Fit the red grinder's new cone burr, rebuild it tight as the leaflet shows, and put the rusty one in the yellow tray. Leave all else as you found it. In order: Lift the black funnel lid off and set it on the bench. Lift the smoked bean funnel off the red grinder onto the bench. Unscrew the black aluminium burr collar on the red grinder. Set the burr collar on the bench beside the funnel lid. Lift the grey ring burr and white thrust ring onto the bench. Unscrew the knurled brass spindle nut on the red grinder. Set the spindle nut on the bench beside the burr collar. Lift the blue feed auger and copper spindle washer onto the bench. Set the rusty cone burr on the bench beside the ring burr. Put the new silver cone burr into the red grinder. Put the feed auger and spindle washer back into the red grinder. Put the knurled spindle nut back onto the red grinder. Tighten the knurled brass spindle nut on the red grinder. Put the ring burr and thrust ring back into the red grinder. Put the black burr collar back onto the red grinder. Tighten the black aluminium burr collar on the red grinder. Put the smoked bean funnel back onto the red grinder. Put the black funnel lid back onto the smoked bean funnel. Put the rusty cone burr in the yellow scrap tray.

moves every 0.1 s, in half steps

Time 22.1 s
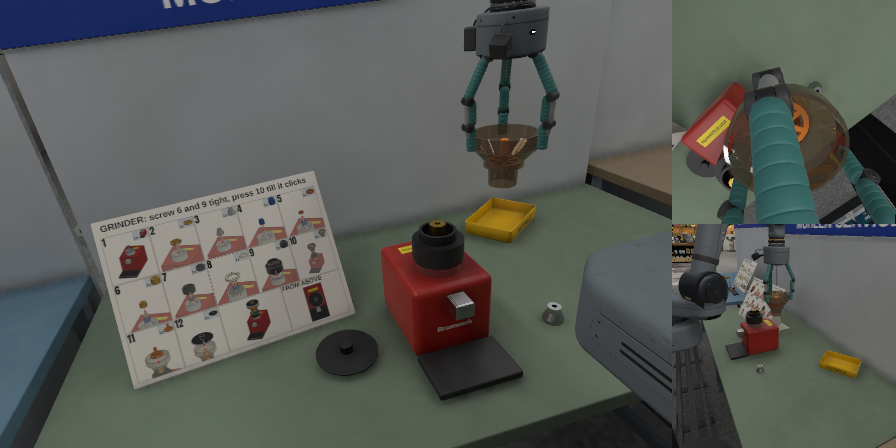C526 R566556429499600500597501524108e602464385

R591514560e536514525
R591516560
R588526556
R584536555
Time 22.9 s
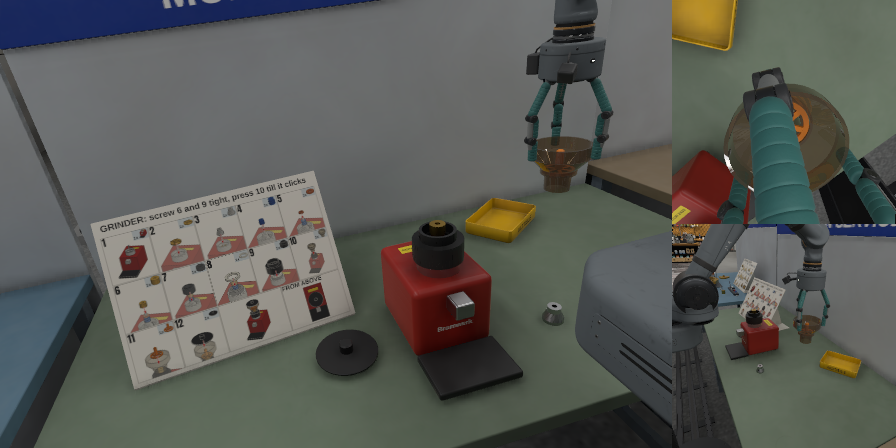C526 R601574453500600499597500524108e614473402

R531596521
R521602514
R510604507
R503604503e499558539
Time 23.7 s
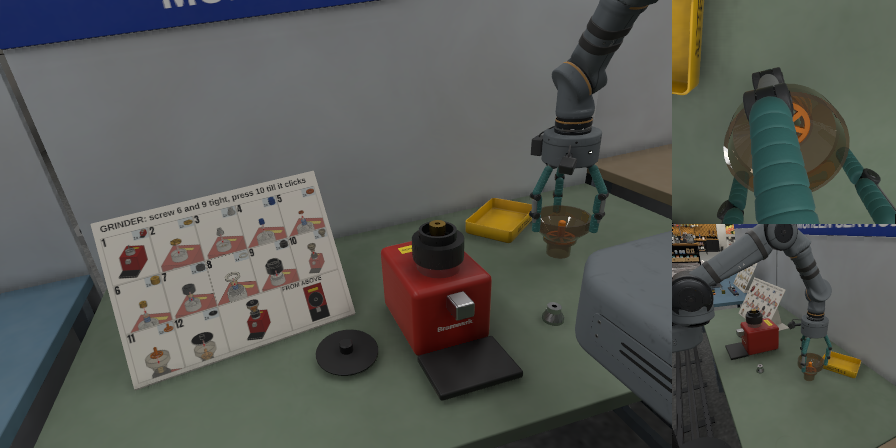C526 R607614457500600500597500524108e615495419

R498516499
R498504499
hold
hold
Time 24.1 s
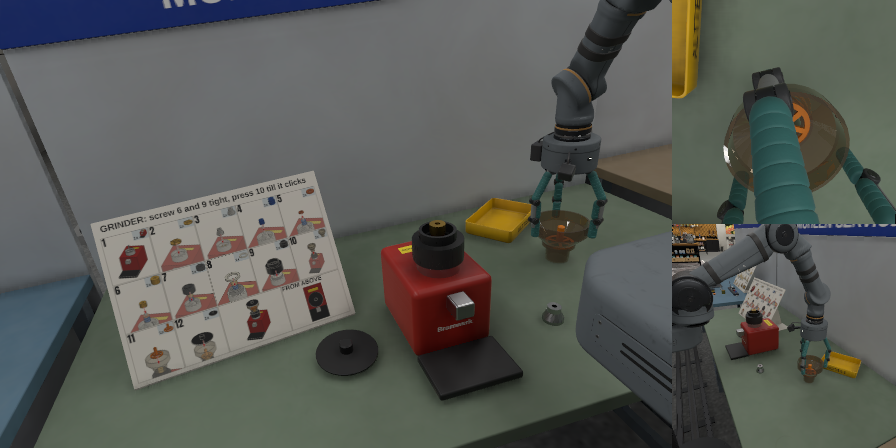C526 R607616457500600501597500524108e615496420

R498502499498500501515
hold
R498502499500500500500
hold
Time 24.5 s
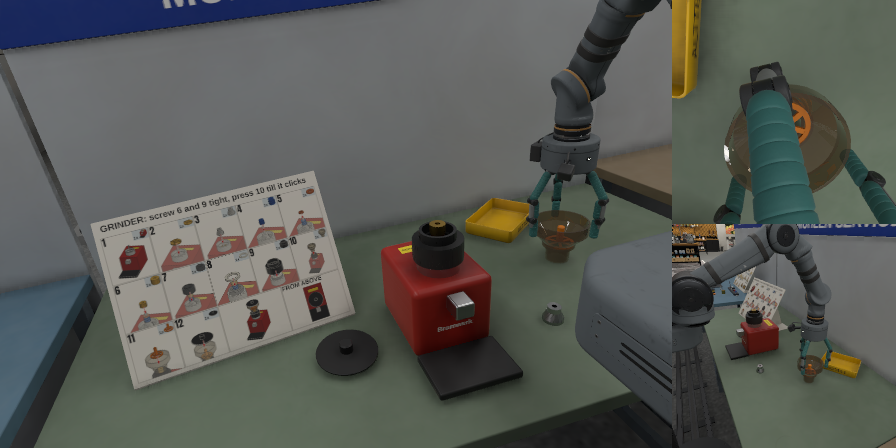C526 R606616457500600500597500524119e615496420

R500500500
hold
R502486501
R500460500
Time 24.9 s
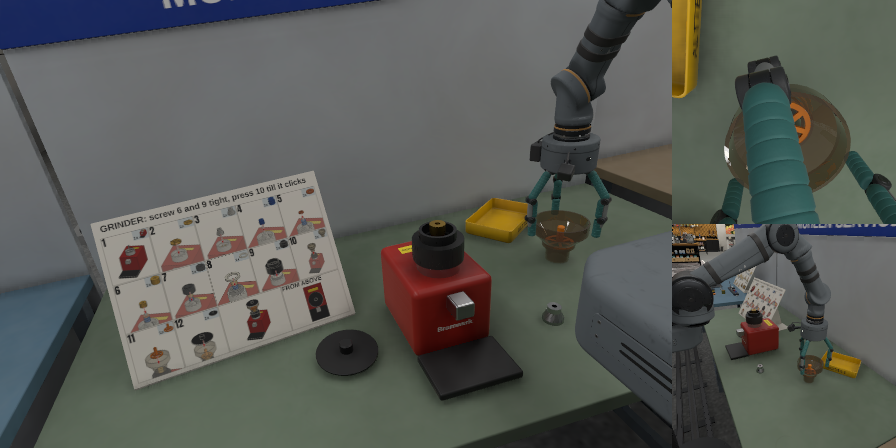C526 R607615457500600500597500524123e615496420

R499434498
R499414498
R493402496498514499473
R484400491498538499500
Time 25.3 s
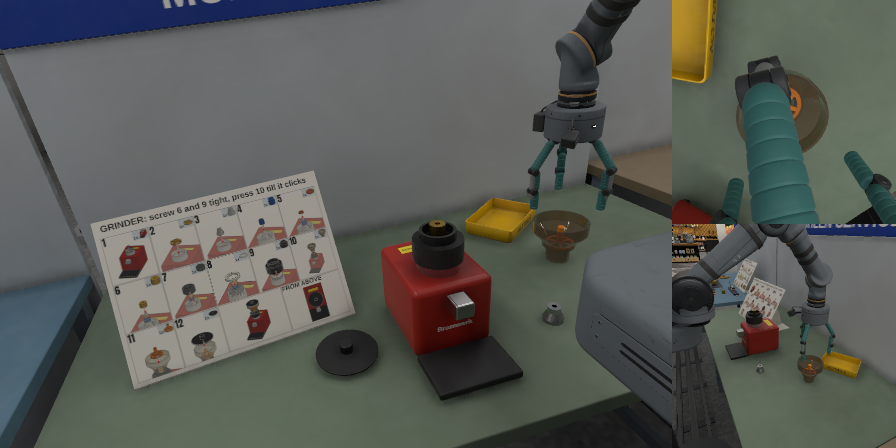C526 R606597456500600501598500520123e616484412

R474404482498554499500
R462410472498558499500
R448420464498560499500
R435434458500560500500
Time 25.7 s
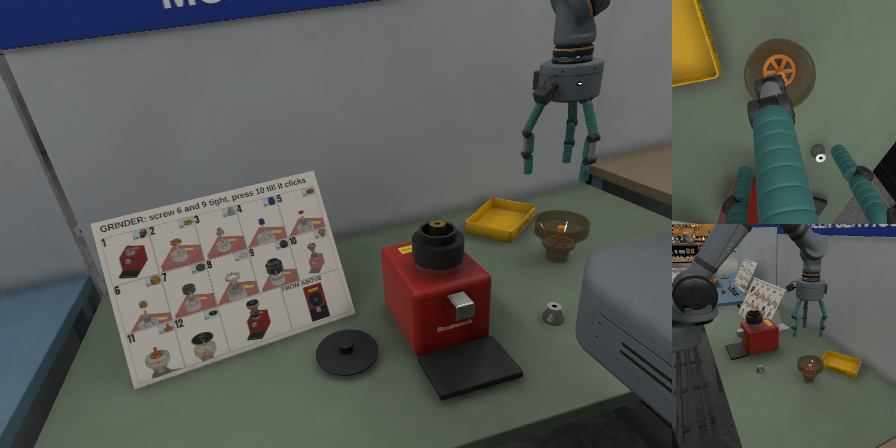C526 R598578451500600501598501478096e613473402

R425450451498560499500
R417464447498558499500
R414478444498558499500
R415490442500558500500
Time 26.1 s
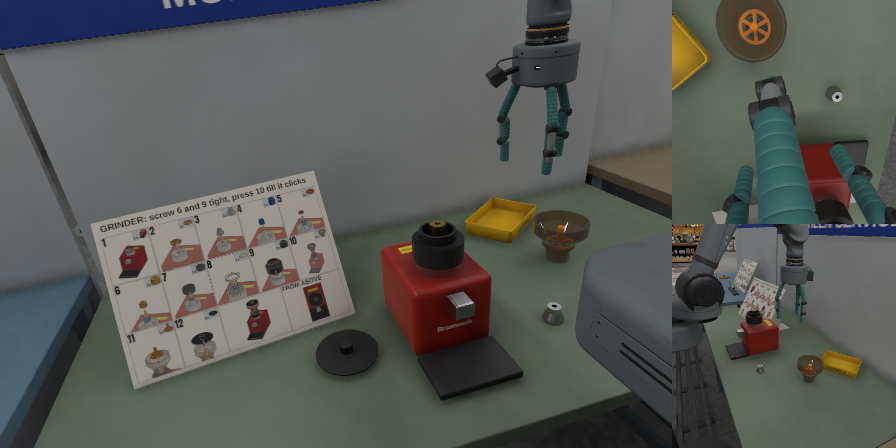C526 R581569439500600501579500438096e605467393

R415496442499560502500e467496478
R413498442499560502500
R414500444499558502500
R410500443499558502500
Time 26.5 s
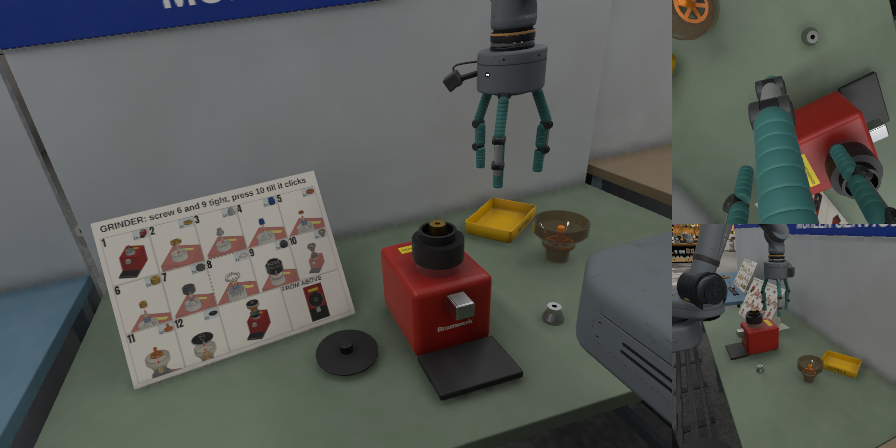C526 R563569427500600501544501410096e597466388

R410502443498560501500
R412502444498560501500
R414508444499558502500
R418516445500556500500
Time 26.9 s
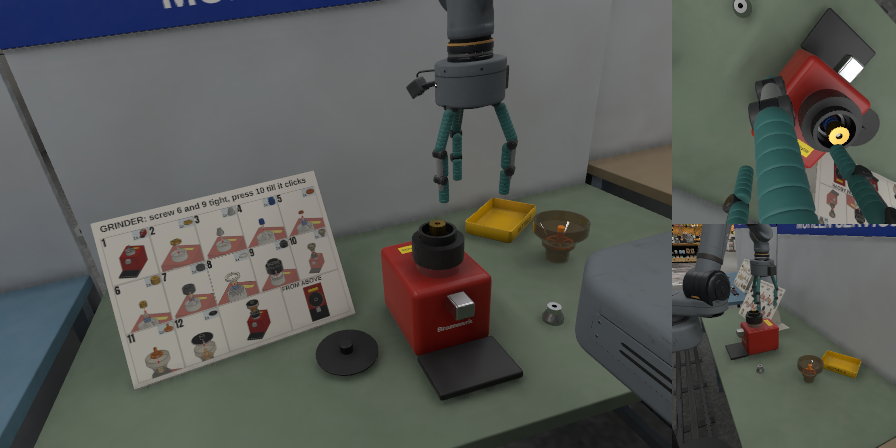C526 R546569415500600500506500400096e586466385

R428522452500550500500
R442524463499542502500
R465518475499526502500
R486508490499512502500
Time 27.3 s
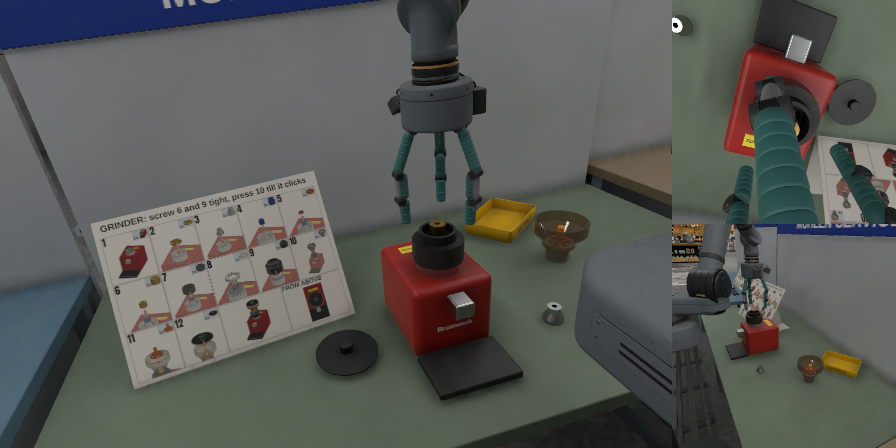C526 R531574405501600500471500404096e576468384

hold
hold
hold
hold
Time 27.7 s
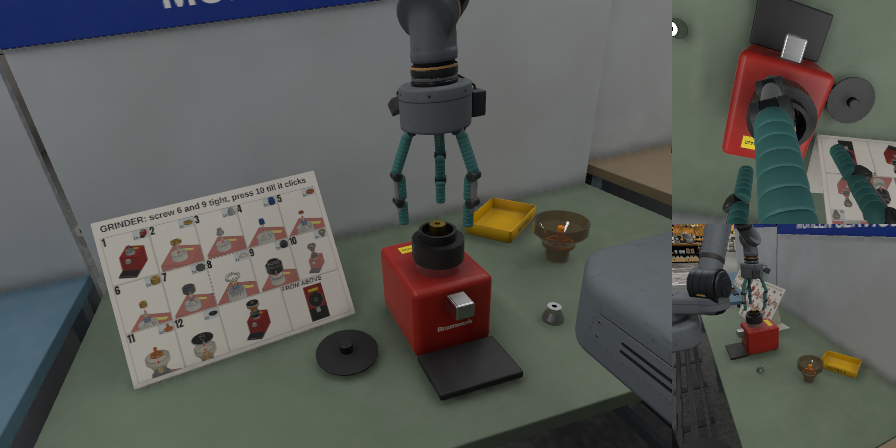C526 R531574405500600500469500405096e576468384

R500534500
R500568500
R500574500
R500558500e482528512
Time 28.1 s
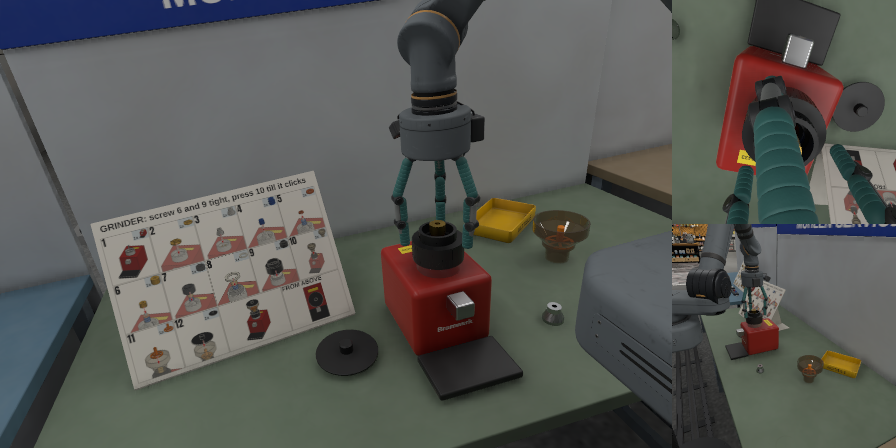C526 R531585405501600500469500405096e571472386

R501530498
R502508499
hold
R499500502500500500477
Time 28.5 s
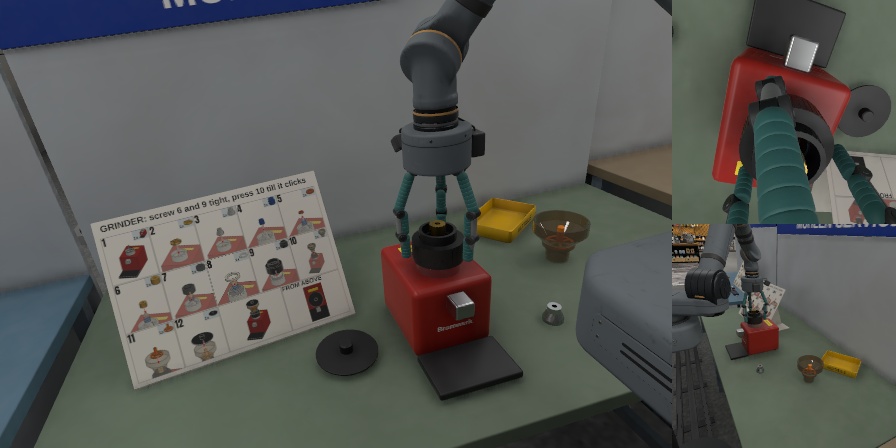C526 R531589405500600500469500405096e570475387

hold
R500500500
hold
hold
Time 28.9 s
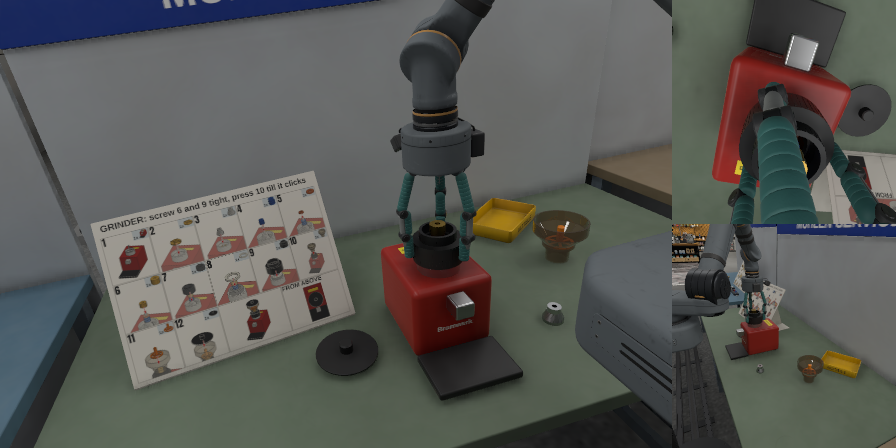C526 R531589405500600500469500405083e570475387

hold
hold
hold
hold
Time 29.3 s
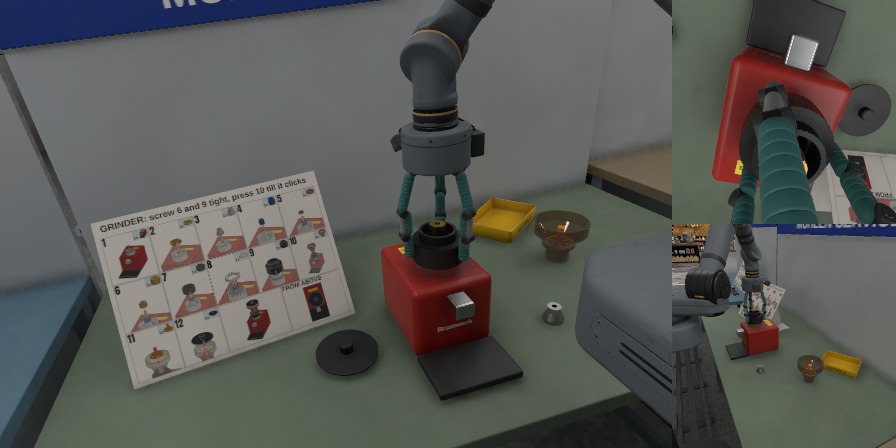C526 R531589405500600500469500405083e570475387

hold
R501500498500450500500
R501500498500402500500
R501500498500384500500
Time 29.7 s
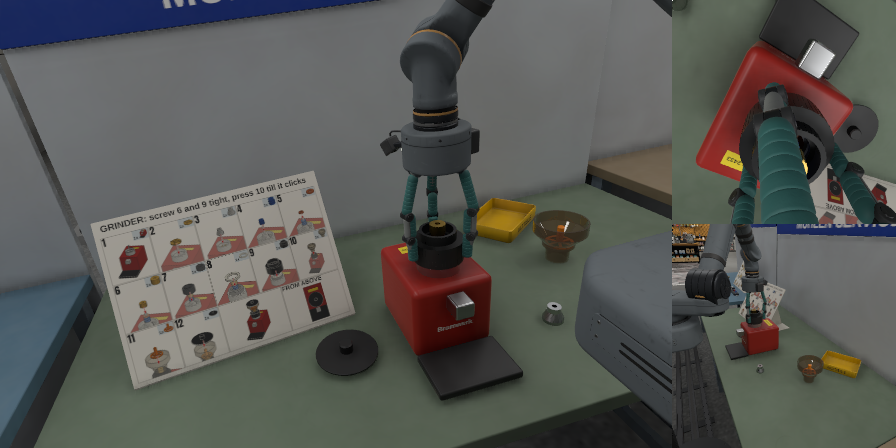C526 R531589405500600500504500400083e570474387

R500500500500384500500
R500500500500384500500
R500500500500384500500
R500500500500386500500
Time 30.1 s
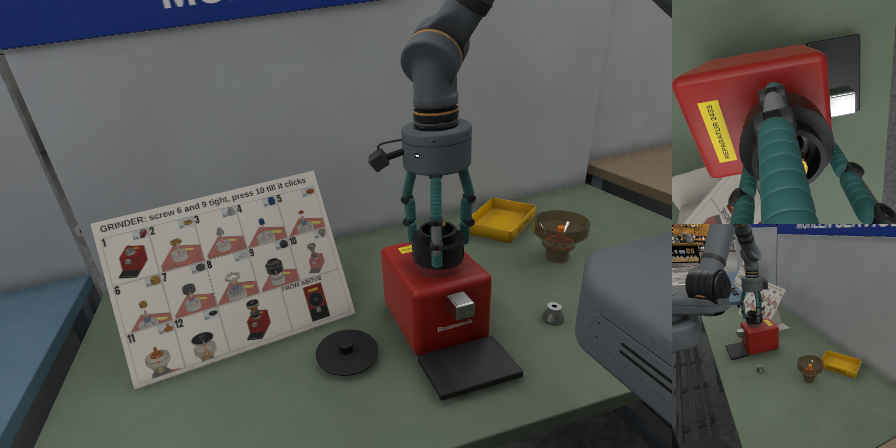C526 R531589405500600500580500439083e570474387

R500500500500384500500
R500500500501386498500
R500500500501386498500
R500500500501386498500
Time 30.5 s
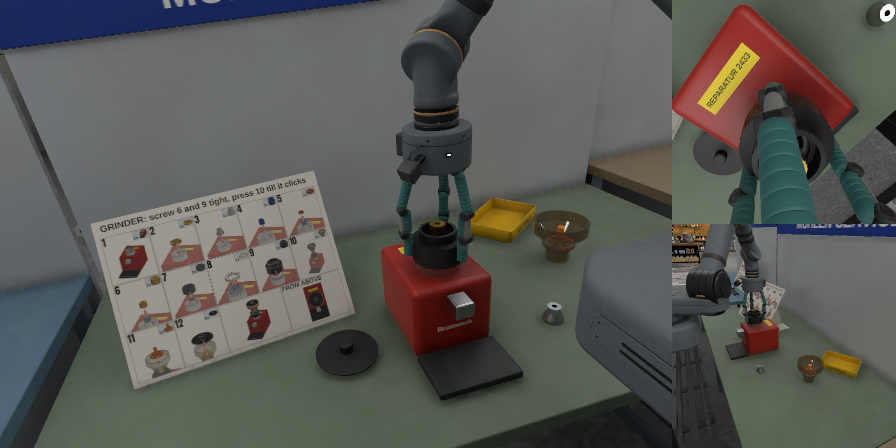C526 R531589405499600500598501522082e569474387

R498500499501384498500
R498500499501384498500
R498500499501384498500
R498500499501384498500
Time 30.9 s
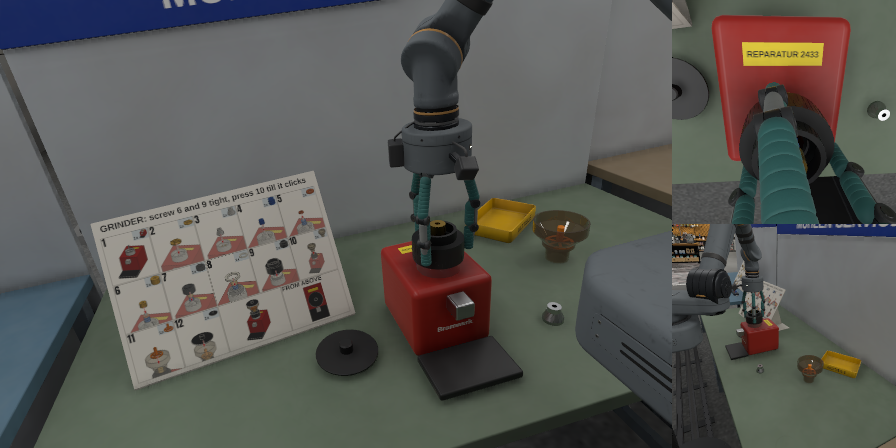C526 R531589405499600500555501583082e569473387

R498500499501384498500
R498500499501384498500e501502498
R499500498501384498500
R499502498500384500500
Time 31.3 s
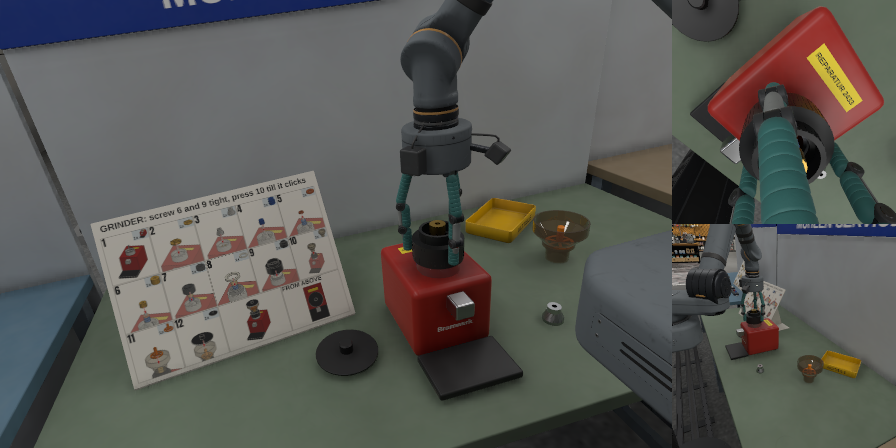C526 R531589405500600499471500596082e569474387

R499502498502384501500
R499502498502386501500
R499502498500386500500
R499502498500386500500
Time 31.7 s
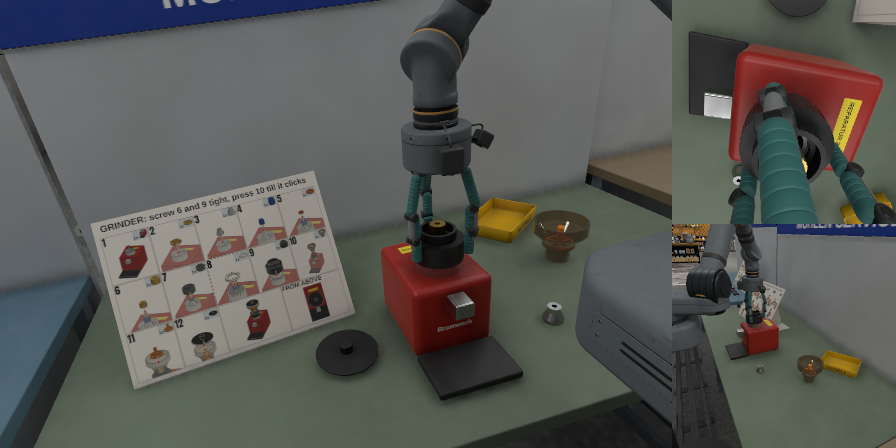C526 R531589405500600499404500529082e569473387

R499502498500384500500
R501502498500384500500
R501502498500394500500
R501502498500434500500
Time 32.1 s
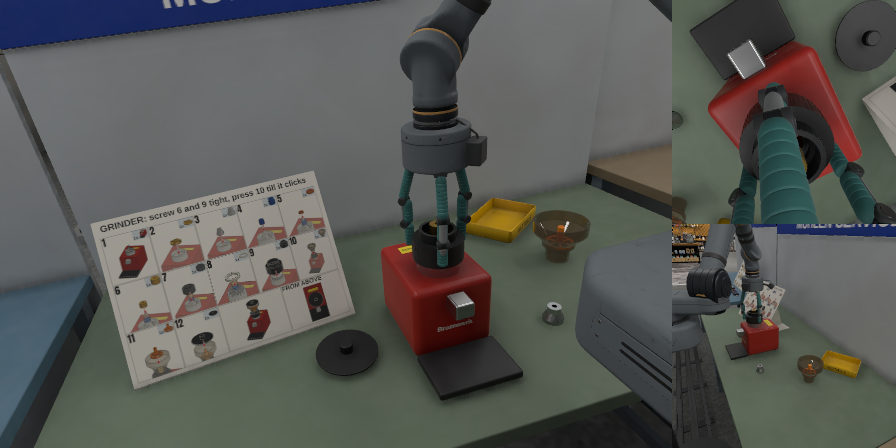C526 R531589405500600500415500447082e569473387

hold
hold
R501502498500500500500
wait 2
R500500500500500500500
hold
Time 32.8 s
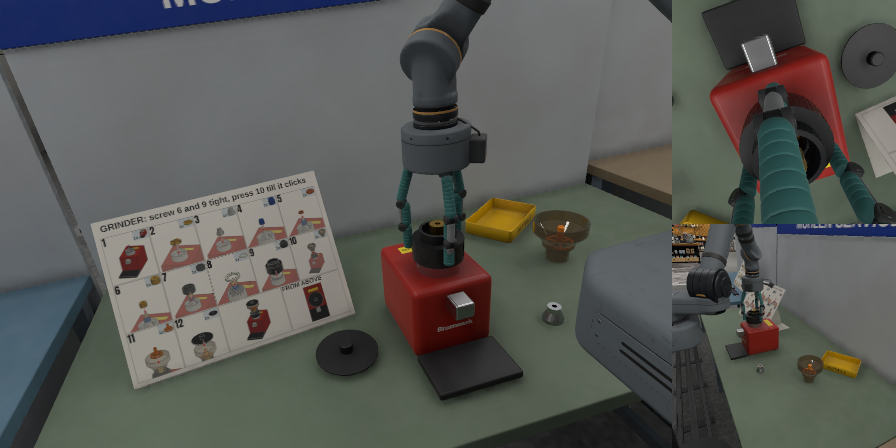C526 R531589405500600500421500438082e569473387

hold
hold
R500500500500500500510
R500500500500500500509
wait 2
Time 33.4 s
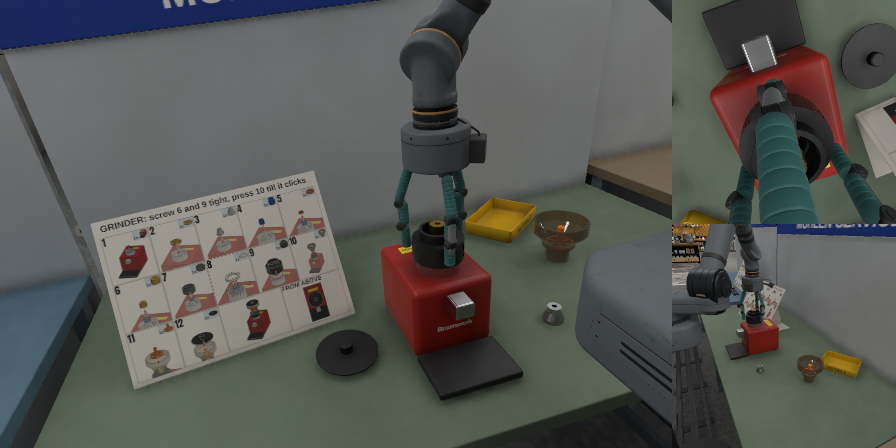C526 R531589405500600500421500438092e569473387

R500500500500504500500
R500500500500542500500
R500502500502588501500
R500502500502614501500
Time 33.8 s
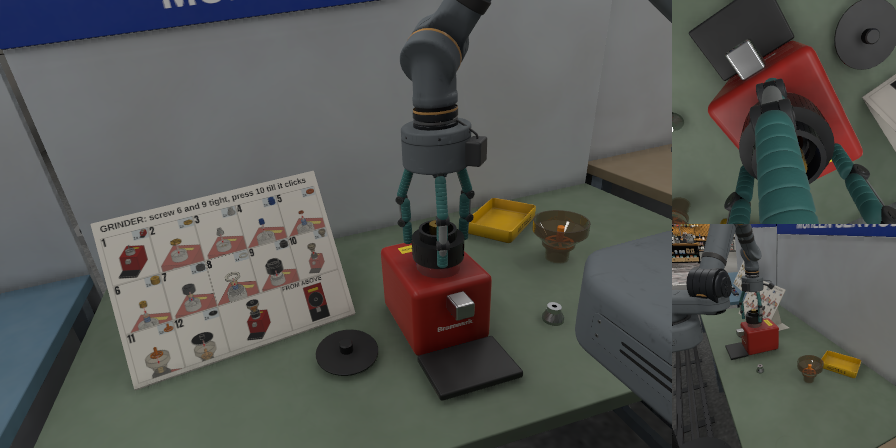C526 R531589405500600500410500457092e569473387

R501500498500618500500
R501500498500618500500
R500500500500618500500
R500500500499620502500
